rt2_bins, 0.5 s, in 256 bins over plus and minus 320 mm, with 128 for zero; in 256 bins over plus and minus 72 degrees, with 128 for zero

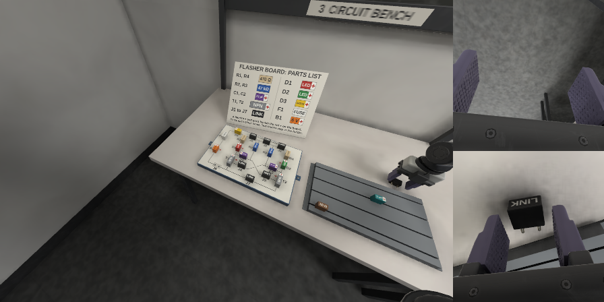R 190 -770 13, 0 0 -100, -92 -39 0, 47. L 526 452 264, 0 0 -100, 64 -77 0, 94. Base. Head -25 52. Camera 228 -32 552, 56 -26 -79, -42 -91 0

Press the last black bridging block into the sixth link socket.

0 128 128 123 128 128 128 236 128 128 128 128 128 128 0 128 128 128 128 128
